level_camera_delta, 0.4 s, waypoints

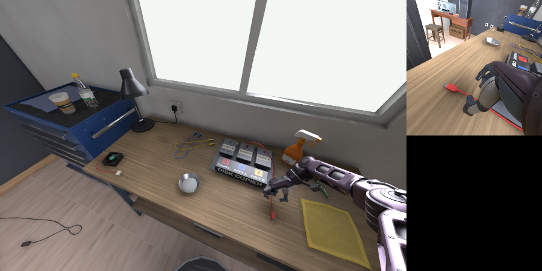R 302 599 242, -11 88 -45, -97 0 24, 25, tips 13 13 90, 13 65 92, 5 36 62, -8 33 56, -18 33 50. Base. Head 11 42. Camera 639, 0 67 74, 100 0 0

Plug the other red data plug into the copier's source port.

R498509492499500500491t501510500i501495500m500500500r500500500l500500500 B500500500
